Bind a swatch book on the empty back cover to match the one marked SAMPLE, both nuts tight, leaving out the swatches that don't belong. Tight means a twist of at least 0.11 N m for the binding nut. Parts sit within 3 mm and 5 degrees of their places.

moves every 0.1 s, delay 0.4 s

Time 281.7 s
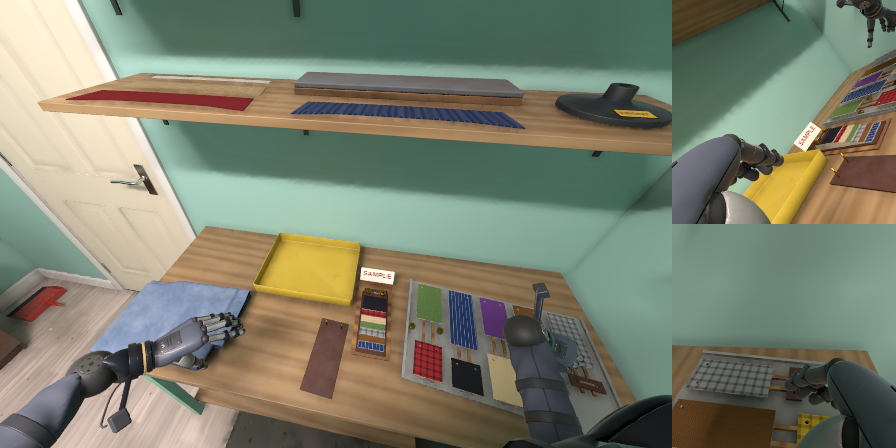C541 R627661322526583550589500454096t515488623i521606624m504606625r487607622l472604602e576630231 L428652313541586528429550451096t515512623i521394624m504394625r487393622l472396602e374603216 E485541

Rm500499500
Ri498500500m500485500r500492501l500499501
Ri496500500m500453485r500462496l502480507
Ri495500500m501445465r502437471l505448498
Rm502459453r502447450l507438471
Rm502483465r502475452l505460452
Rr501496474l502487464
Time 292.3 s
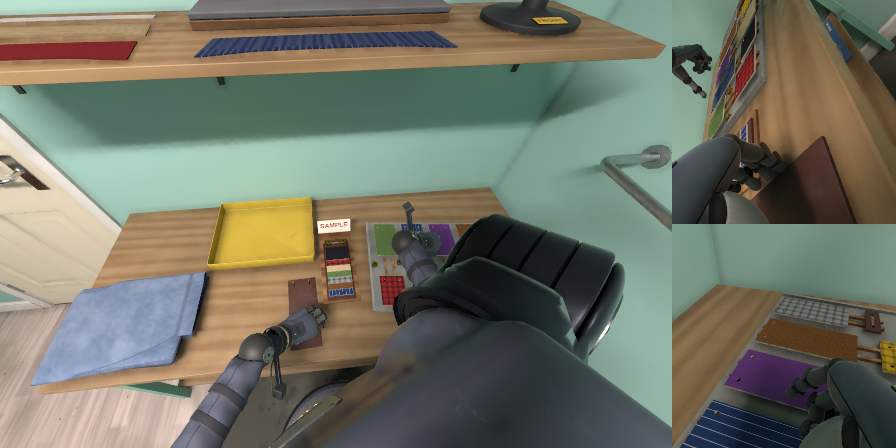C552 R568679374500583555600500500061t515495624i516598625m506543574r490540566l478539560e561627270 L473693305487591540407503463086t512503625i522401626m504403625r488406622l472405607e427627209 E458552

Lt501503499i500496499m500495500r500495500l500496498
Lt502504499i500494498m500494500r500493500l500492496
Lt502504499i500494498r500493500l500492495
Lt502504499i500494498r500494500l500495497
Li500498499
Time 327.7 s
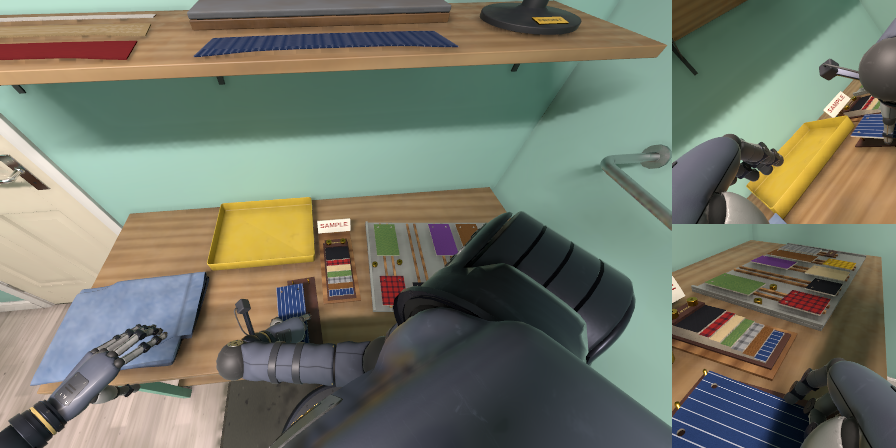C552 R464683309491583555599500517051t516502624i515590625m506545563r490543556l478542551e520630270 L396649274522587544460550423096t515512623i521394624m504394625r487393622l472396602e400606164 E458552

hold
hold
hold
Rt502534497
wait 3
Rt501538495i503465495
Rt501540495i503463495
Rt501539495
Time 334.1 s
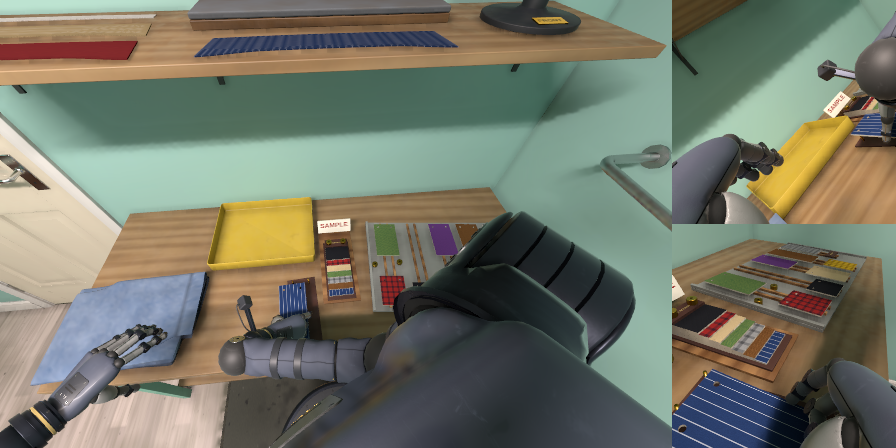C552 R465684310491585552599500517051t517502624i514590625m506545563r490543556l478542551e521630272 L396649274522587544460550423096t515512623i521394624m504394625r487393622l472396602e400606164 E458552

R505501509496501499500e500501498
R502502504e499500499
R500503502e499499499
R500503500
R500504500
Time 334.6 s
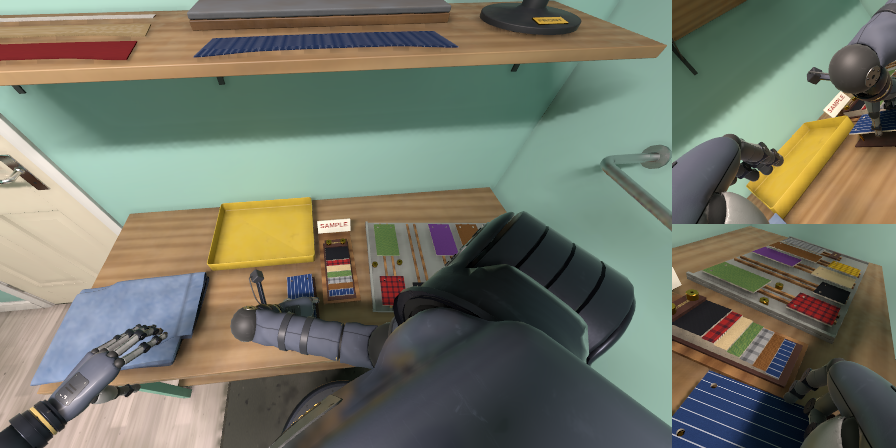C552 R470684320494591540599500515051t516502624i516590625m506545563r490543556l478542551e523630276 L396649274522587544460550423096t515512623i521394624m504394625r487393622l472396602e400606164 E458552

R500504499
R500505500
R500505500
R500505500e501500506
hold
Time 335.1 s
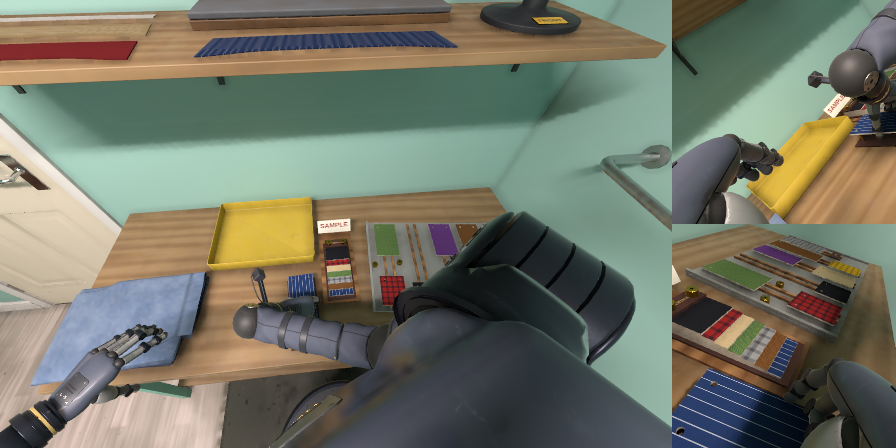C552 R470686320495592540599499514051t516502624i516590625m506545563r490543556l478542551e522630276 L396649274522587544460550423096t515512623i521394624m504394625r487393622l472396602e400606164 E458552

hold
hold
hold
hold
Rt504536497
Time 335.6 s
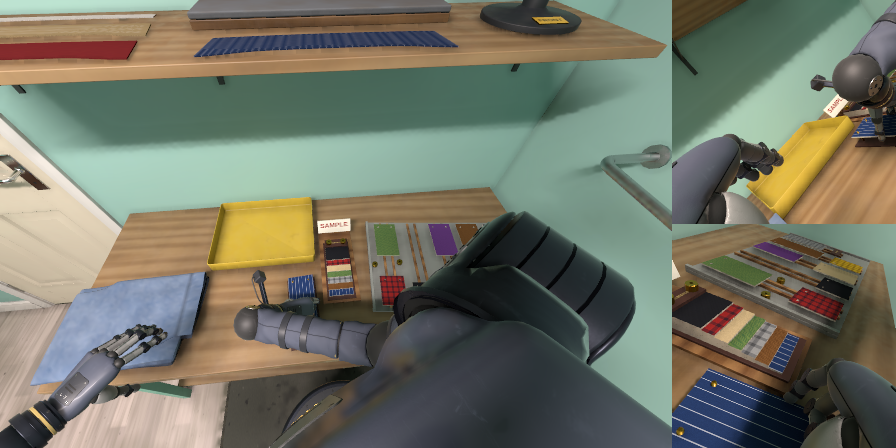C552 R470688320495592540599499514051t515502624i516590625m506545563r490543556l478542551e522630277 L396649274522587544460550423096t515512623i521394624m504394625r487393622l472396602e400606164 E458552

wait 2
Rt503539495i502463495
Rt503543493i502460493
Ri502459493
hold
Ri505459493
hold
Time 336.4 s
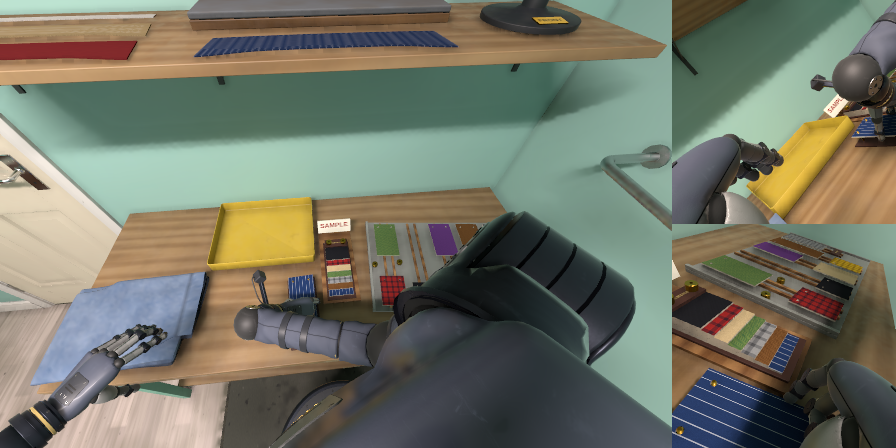C552 R470688320495592540599499515051t516502625i516590625m506545563r490543556l478542551e522630277 L396649274522587544460550423096t515512623i521394624m504394625r487393622l472396602e400606164 E458552

hold
hold
hold
Rt501543493
R500500500
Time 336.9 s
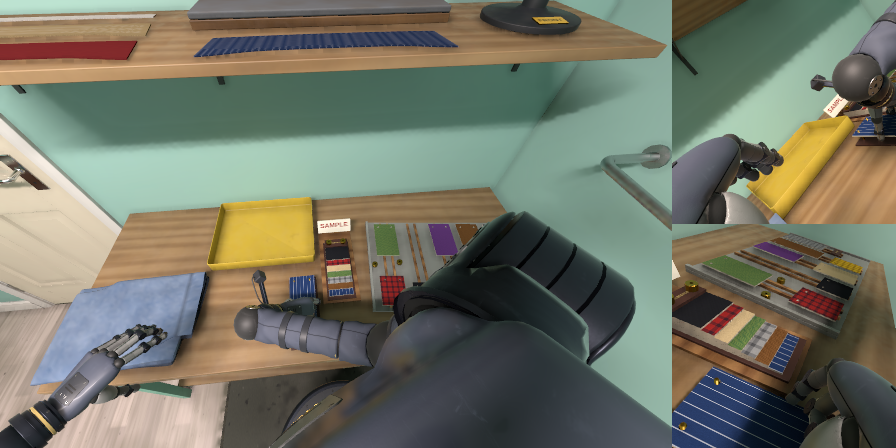C552 R470688320495592540599499515050t517503625i514590625m506545563r490543556l478542551e522630277 L396649274522587544460550423096t515512623i521394624m504394625r487393622l472396602e400606164 E458552

hold
hold
hold
Rt500543493
hold
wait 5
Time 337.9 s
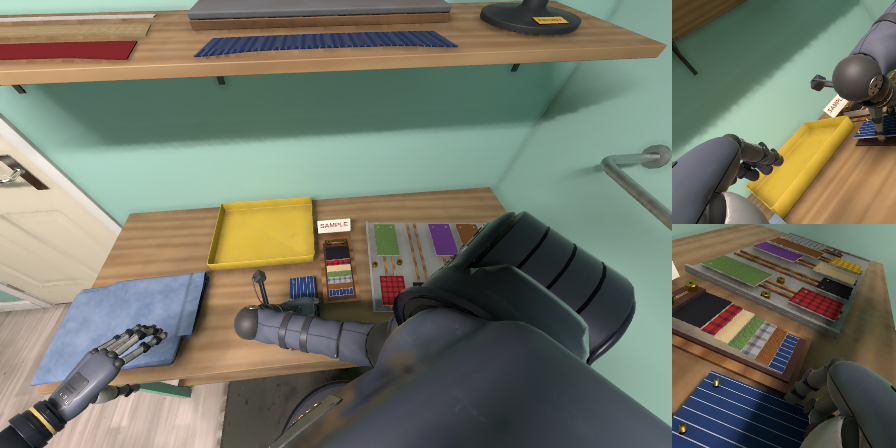C552 R470688320495592540599499514050t516503625i514591625m506545563r490543556l478542551e522630277 L396649274522587544460550423096t515512623i521394624m504394625r487393622l472396602e400606164 E458552

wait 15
Rt500542493
hold
hold
hold
hold
hold
hold
hold
hold
hold
hold
Rt503543493
hold
hold
hold
hold
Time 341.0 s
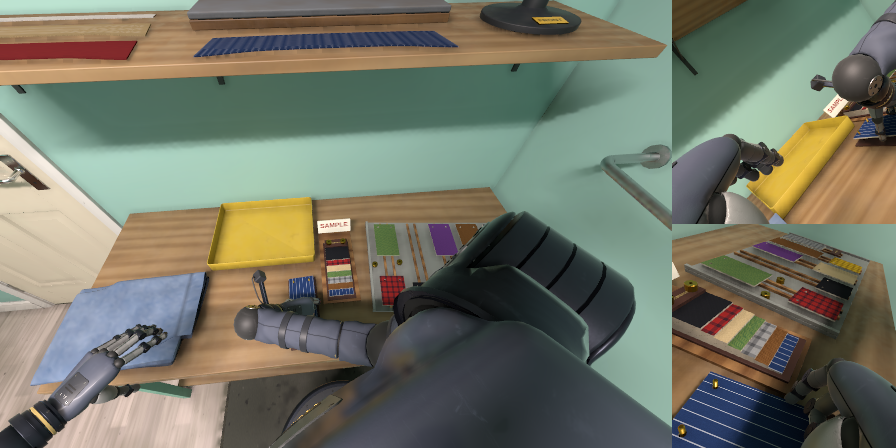C552 R470688320495592540599499514050t514503625i514591625m506545563r490543556l478542551e522630277 L396649274522587544460550423096t515512623i521394624m504394625r487393622l472396602e400606164 E458552

R500495500
R500490499
R497487493503499501500
R493488486506499501500
R489493478509499501500e496500494
R488499475511499502500e493499495
R490501480509500502500e493499489
R494501487505500501500e494499484
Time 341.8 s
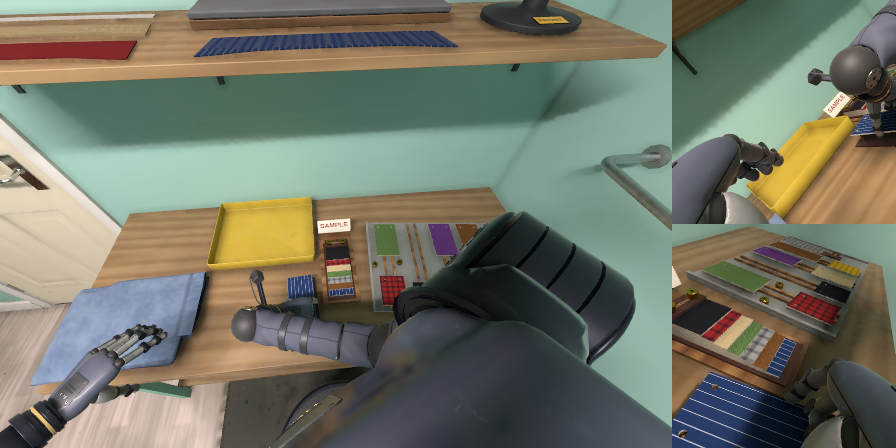C552 R469684318494590542599500515050t514503625i514591625m506545563r490543556l478542551e523630276 L396649274522587544460550423096t515512623i521394624m504394625r487393622l472396602e400606163 E458552

R498500494
R500500498
hold
Rt504543493
hold
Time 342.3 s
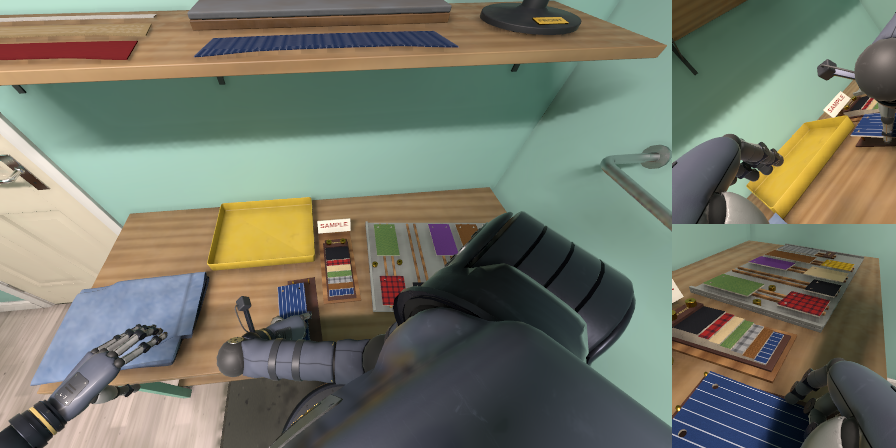C552 R465683309492584554599499516050t514503625i514591625m506545563r490543556l478542551e520630271 L396649274522587544460550423096t515512623i521394624m504394625r487393622l472396602e400606164 E458552

hold
hold
hold
hold
hold
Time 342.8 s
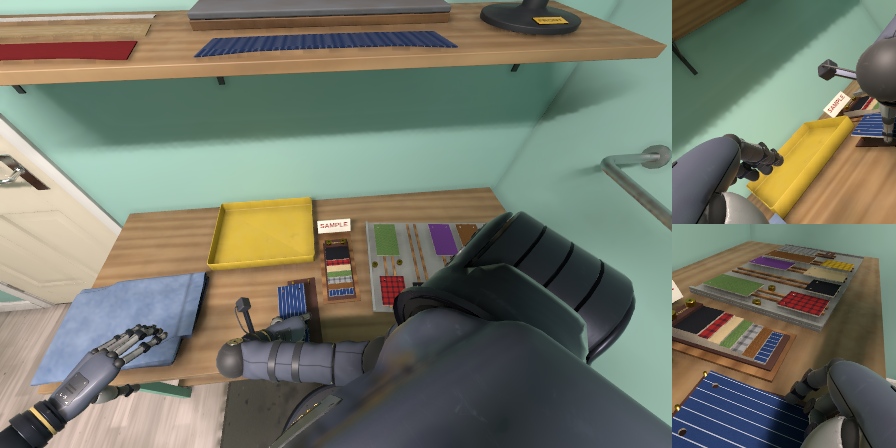C552 R465683309492584554599499516050t515503625i514590625m506545563r490543556l478542551e520630270 L396649274522587544460550423096t515512623i521394624m504394625r487393622l472396602e400606164 E458552

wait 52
R501500503499500500500
R503501506498500500500e503501509
R506501513495500499500e505501517
R509501518492500499500e507500517
R509500521491500499500e506500510
R509501519492500498500e504500503
R507501514494500498500e501501499
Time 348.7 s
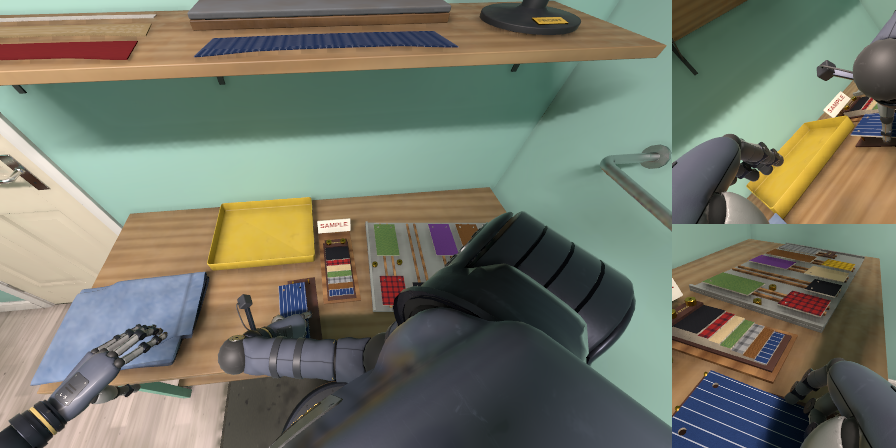C552 R466683311492585552599500516050t515502625i514590625m506545563r490543556l478542551e520630272 L396649274522587544460550423096t515512623i521394624m504394625r487393622l472396602e400606164 E458552

R505501508496500499500e500500497
R502502503
R501503501
R501503501
R500503500
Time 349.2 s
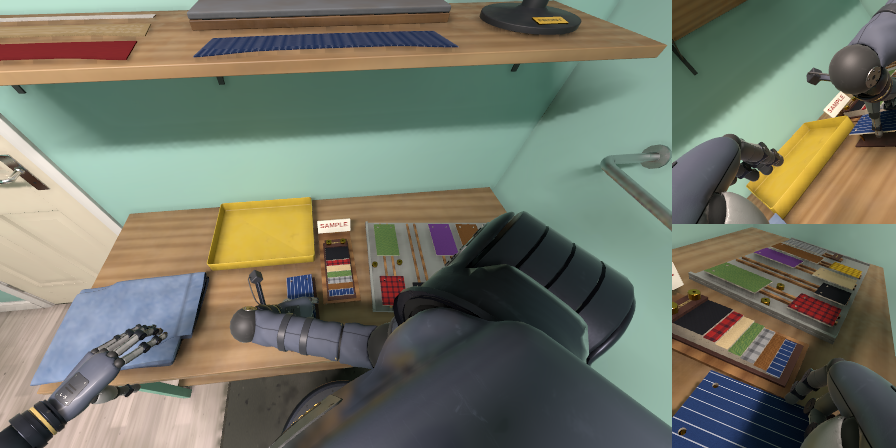C552 R470684319494591540599499516050t515502625i514590625m506545563r490543556l478542551e523630276 L396649274522587544460550423096t515512623i521394624m504394625r487393622l472396602e400606164 E458552

R500505500
R499505500e499500505
R500505500e500500506
R501505500
hold
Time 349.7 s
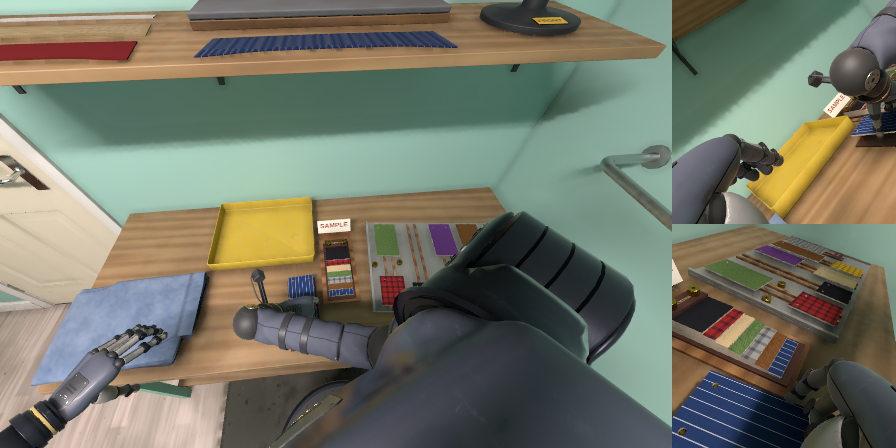C552 R470686320495592539599499516050t515502625i514590625m506545563r490543556l478542551e522630276 L396649274522587544460550423096t515512623i521394624m504394625r487393622l472396602e400606164 E458552

hold
hold
R500500500
hold
hold
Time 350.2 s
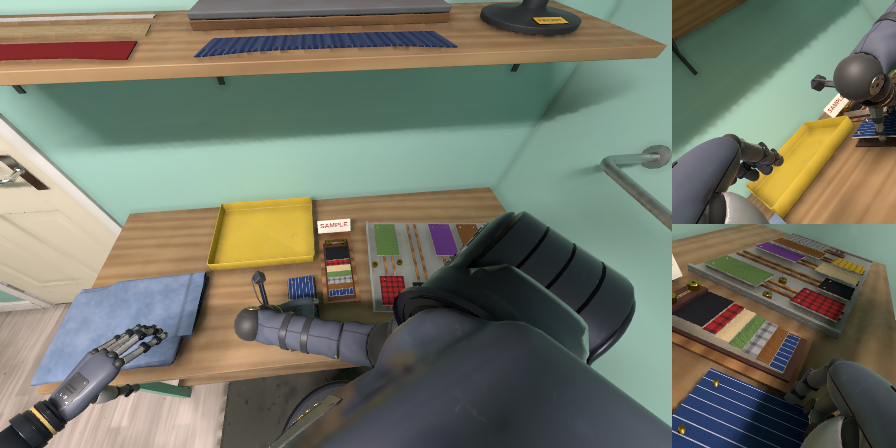C552 R470688320494592540599499516050t515502625i514590625m506545563r490543556l478542551e522630277 L396649274522587544460550423096t515512623i521394624m504394625r487393622l472396602e400606164 E458552

hold
hold
hold
hold
hold
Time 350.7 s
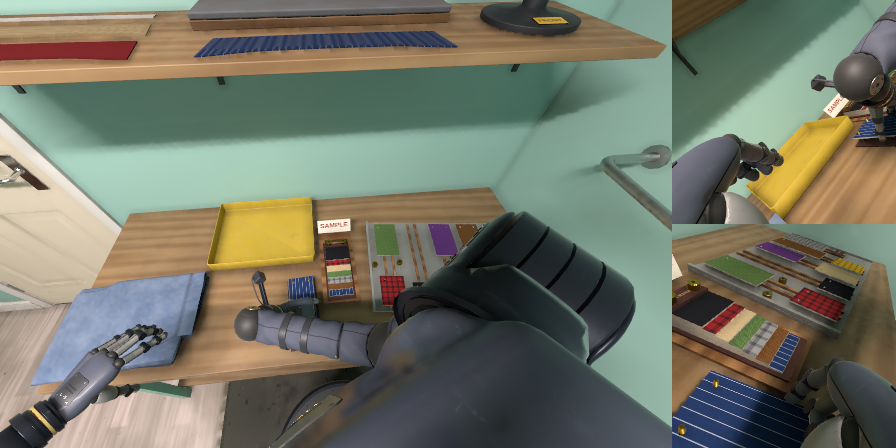C552 R470688320494592540599499516050t515502625i514590625m506545563r490543556l478542551e522630277 L396649274522587544460550423096t515512623i521394624m504394625r487393622l472396602e400606164 E458552

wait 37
Rt502542493
hold
hold
hold
Rt502540494i504460494
Rt502539494i504462494
Rt502538495i504463495
hold
Rt501537496i502464495
hold
hold
hold
Rt503542494i504460494
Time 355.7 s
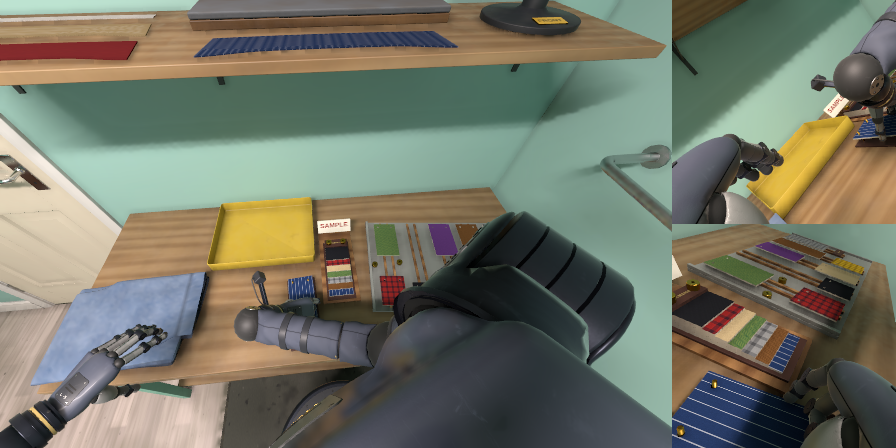C552 R470688320494592540599499516050t515502624i516591625m506545563r490543556l478542551e522630277 L396649274522587544460550423096t515512623i521394624m504394625r487393622l472396602e400606164 E458552

Ri504459493
Rt504543493
hold
hold
Rt503541494i504460494
Rt502539494i504461494
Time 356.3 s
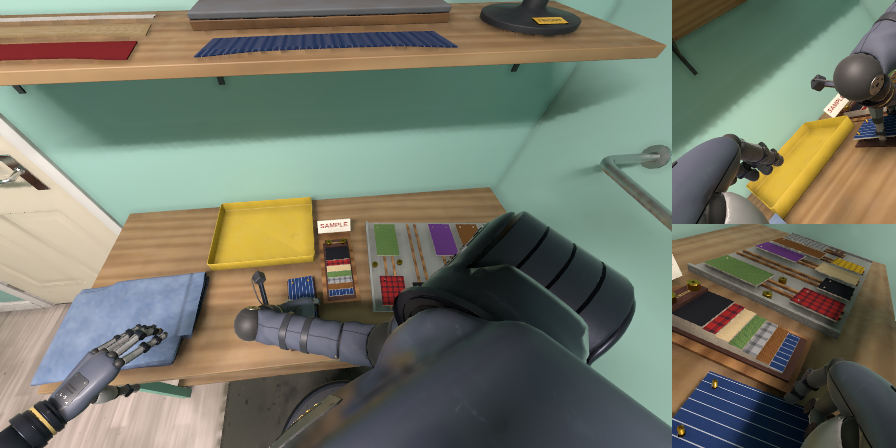C552 R470688320494592540599499516050t514502624i515590625m506545563r490543556l478542551e522630277 L396649274522587544460550423096t515512623i521394624m504394625r487393622l472396602e400606164 E458552

Rt502538495i503463495
hold
Rt502536496i502464495
hold
R499500500500499500500i504465496
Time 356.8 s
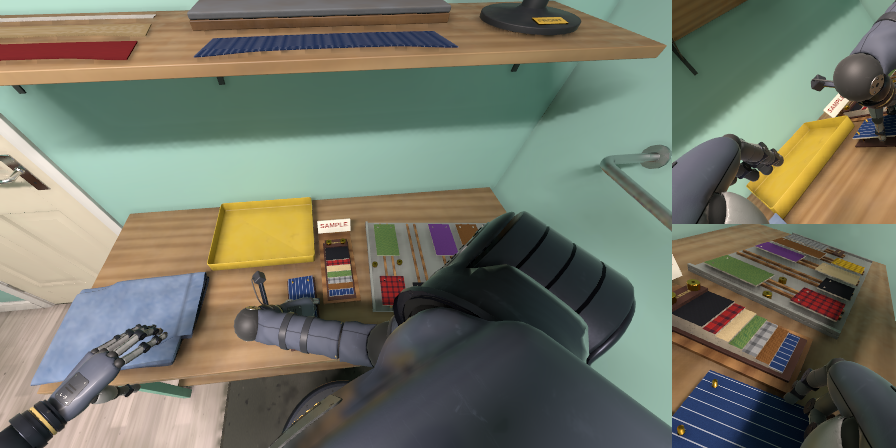C552 R470688320494592540599499516050t515502624i515590625m506545563r490543556l478542551e522630277 L396649274522587544460550423096t515512623i521394624m504394625r487393622l472396602e400606164 E458552

R498500500500497500500
R498500500500495500500
R497500500500493500500i502464495
R496499500500491500500
R495499499500490500500
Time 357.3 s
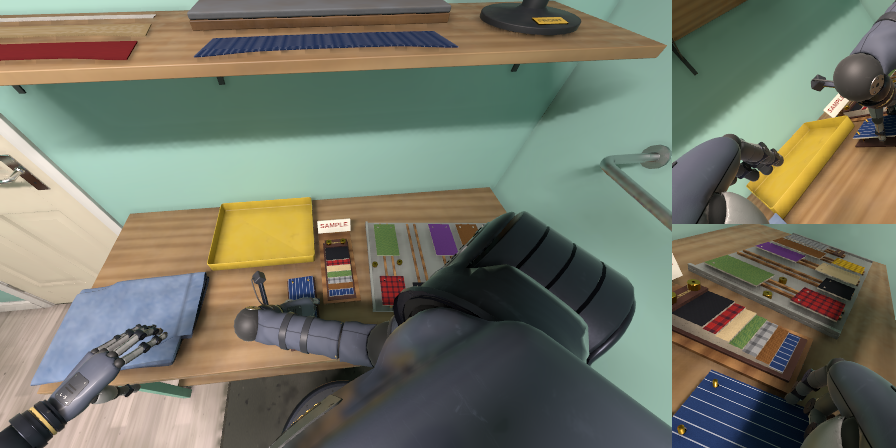C552 R470688320494592539599499516050t515502624i514590625m506545563r490543556l478542551e522630277 L396649274522587544460550423096t515512623i521394624m504394625r487393622l472396602e400606164 E458552

R495500499500490500500
R496500499500491500500
R497500500500493500500
R497500500500495500500
R498500500500497501500
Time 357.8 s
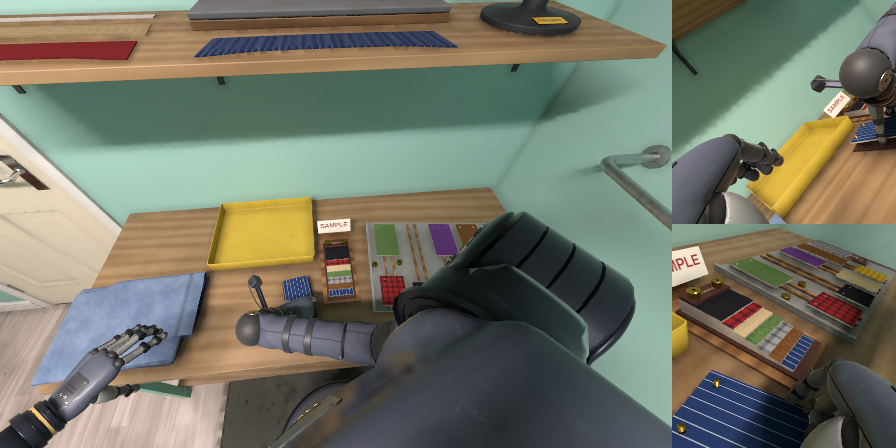C552 R468688320489592538596499529050t516502624i514590625m506545563r490543556l478542551e525631278 L396649274522587544460550423096t515512623i521394624m504394625r487393622l472396602e400606164 E458552

R499500500500498501500
R500500500500499500500
hold
Rt499536496i504465496
hold
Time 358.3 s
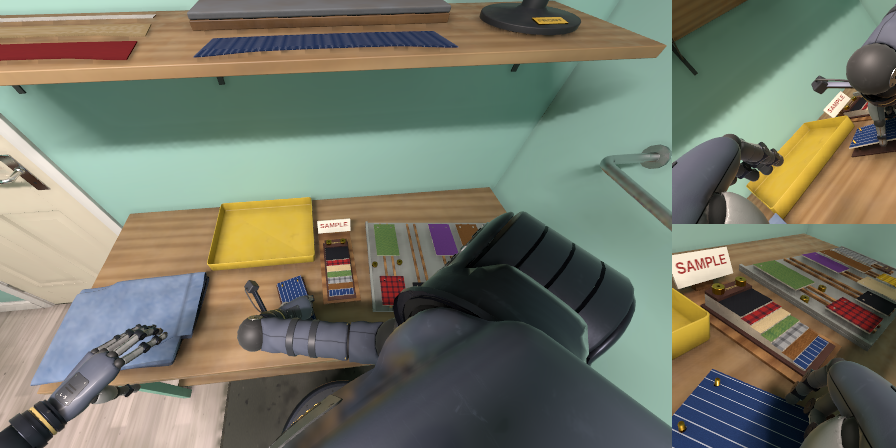C552 R466688319485592537592499540050t516502625i514590625m506545563r490543556l478542551e527631279 L396649274522587544460550423096t515512623i521394624m504394625r487393622l472396602e400606164 E458552

hold
hold
Rt501537495i503464495
hold
hold
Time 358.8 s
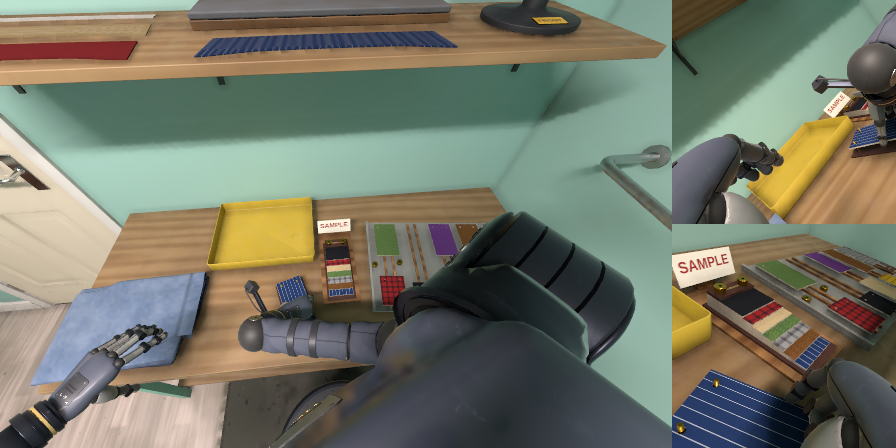C552 R466688319484592537591499541051t515502624i515590625m506545563r490543556l478542551e527631279 L396649274522587544460550423096t515512623i521394624m504394625r487393622l472396602e400606164 E458552

hold
hold
Rt501536496i503465496
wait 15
Rt502537496i503464495
hold
hold
hold
hold
hold
hold
Rt502538495
hold
hold
hold
hold
Rt503537496i502464495
hold
hold
hold
hold
hold
hold
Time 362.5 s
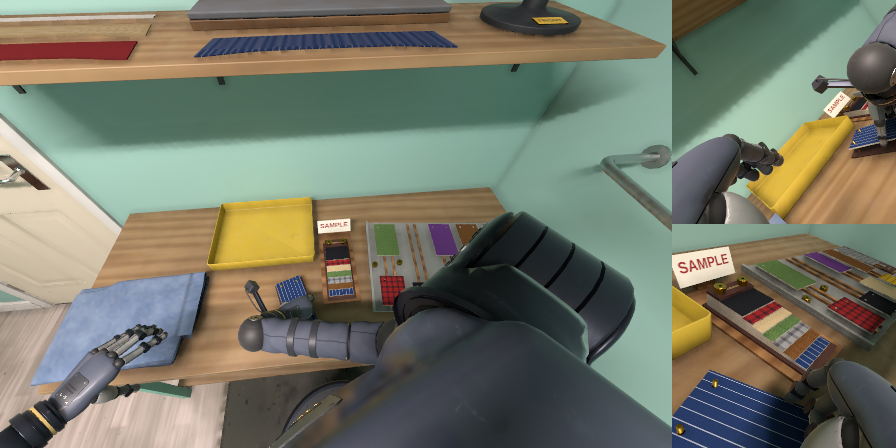C552 R466688319484592537591499541051t516502624i515590625m506545563r490543556l478542551e527631279 L396649274522587544460550423096t515512623i521394624m504394625r487393622l472396602e400606164 E458552

hold
hold
hold
hold
hold
hold
hold
hold
Rt501538495
hold
hold
hold
hold
hold
Rt502537496
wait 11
Rt501538495
hold
hold
hold
hold
hold
Rt502537496
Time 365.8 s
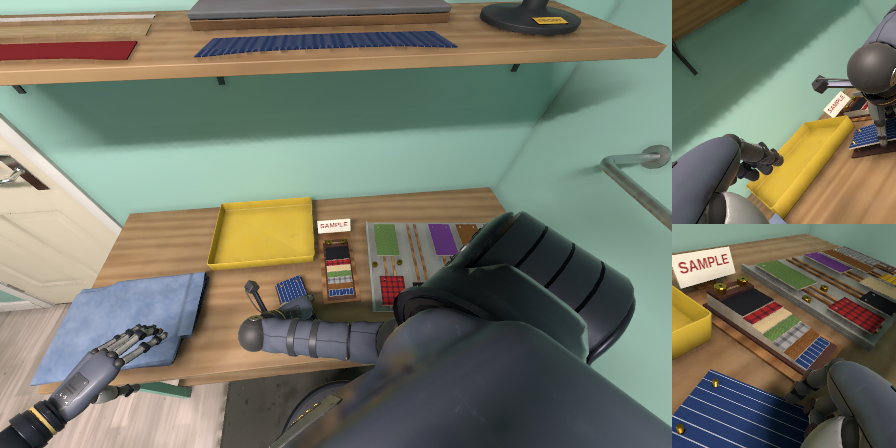C552 R466688319484592537591499541050t515502624i515590625m506545563r490543556l478542551e527631279 L396649274522587544460550423096t515512623i521394624m504394625r487393622l472396602e400606164 E458552

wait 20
Rt501538495
hold
hold
hold
hold
hold
hold
Rt502537496
hold
hold
hold
hold
hold
hold
hold
hold
hold
hold
hold
hold
hold
hold
hold
hold
hold
hold
Rt502538495
hold
hold
hold
hold
hold
hold
Rt502537496i503465496
hold
hold
Rt502538495i503464495
hold
R500502500
R500505500
R500507500
R500508500t502534497i502468497
R500506500t501515500i501485500
Rt500499500i500501500
Rt500498500i500502500
